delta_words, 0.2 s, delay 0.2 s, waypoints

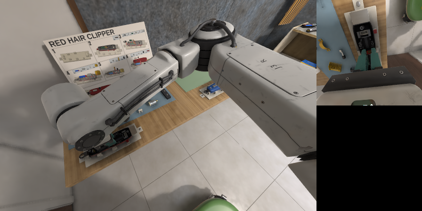R -181 403 129, 0 100 0, 49 0 -87, 15. Base. Head -28 54. Camera 1301, 0 81 58, 100 0 0

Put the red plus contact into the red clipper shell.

R down 4 ccw 1 close 6 B499500500
